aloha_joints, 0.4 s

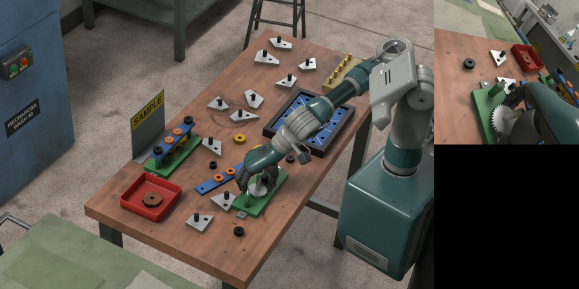R joints 96 51 -109 131 -120 47 -138, 417 -24 30, -2 0 -100, 64 77 -1, 42, tips 15 19 124, 24 76 125, 7 76 125, -10 42 56, -22 41 51. Torso joints 641. Base. Camera -361 1112 1347, 48 -59 -65, -76 -65 3
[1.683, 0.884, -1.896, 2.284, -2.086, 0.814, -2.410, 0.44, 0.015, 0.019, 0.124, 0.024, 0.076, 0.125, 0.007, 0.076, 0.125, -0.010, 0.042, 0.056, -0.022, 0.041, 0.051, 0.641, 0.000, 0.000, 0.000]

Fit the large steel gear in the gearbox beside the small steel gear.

[1.685, 0.886, -1.896, 2.285, -2.084, 0.815, -2.412, 0.49, 0.015, 0.016, 0.124, 0.024, 0.079, 0.125, 0.007, 0.079, 0.125, -0.011, 0.042, 0.056, -0.021, 0.041, 0.051, 0.641, 0.000, 0.000, 0.000]
